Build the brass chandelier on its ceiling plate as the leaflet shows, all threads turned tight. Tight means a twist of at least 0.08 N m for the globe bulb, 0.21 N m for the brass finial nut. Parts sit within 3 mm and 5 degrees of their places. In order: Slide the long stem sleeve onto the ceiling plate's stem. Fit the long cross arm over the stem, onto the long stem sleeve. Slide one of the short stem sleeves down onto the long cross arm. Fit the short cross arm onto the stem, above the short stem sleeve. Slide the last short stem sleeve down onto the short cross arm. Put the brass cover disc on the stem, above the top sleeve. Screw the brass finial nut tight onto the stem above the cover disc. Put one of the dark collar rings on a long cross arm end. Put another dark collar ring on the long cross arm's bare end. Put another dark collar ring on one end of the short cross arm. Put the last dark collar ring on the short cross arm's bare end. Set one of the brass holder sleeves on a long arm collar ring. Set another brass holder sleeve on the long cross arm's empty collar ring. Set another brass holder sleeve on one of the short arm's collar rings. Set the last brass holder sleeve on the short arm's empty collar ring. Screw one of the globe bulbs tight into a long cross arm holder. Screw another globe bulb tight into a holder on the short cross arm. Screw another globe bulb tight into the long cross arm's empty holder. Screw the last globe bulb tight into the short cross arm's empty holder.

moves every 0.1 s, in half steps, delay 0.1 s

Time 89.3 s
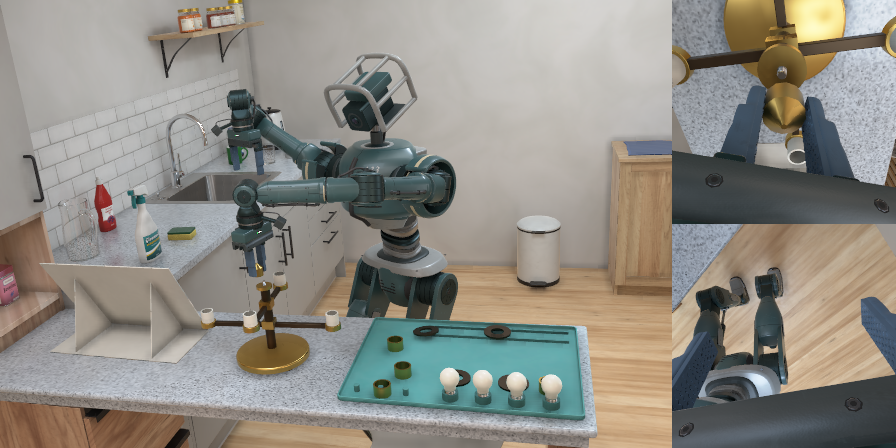C519 R420625764500600499430501571110e417596834 L434671668501600500446500416029e508619667

L519516495
L507512499
L500510500
L500510500
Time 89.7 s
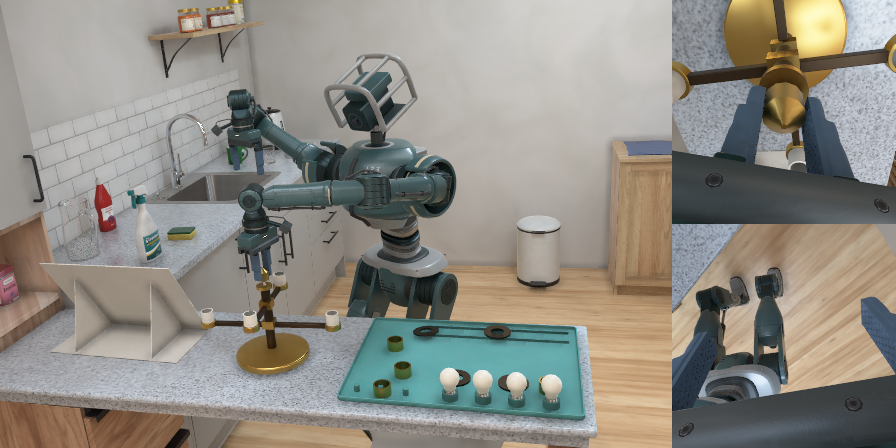C519 R421625764500600499430501571110e417596834 L436674667501600500446500416029e511620664

L500512500
L500514500
L500512500
hold
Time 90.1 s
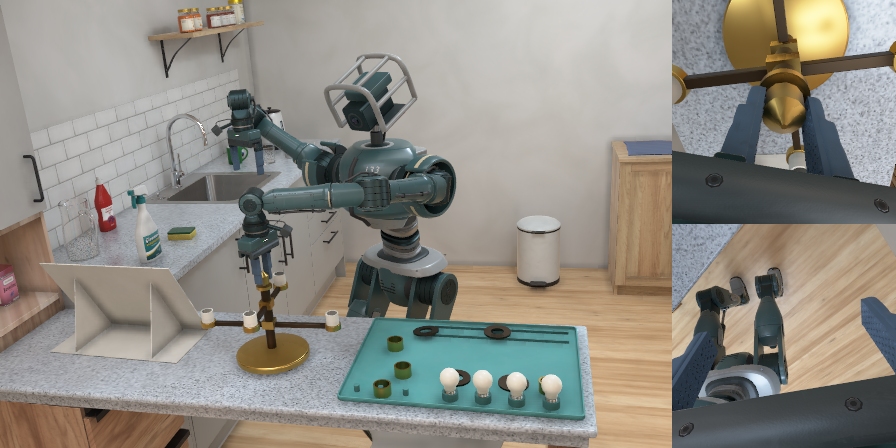C519 R421625764500600499430501571110e417596834 L436676667501600500446500416029e511621664

hold
hold
L499502498500548503500
L499502498500594503500
L499502498500616503500
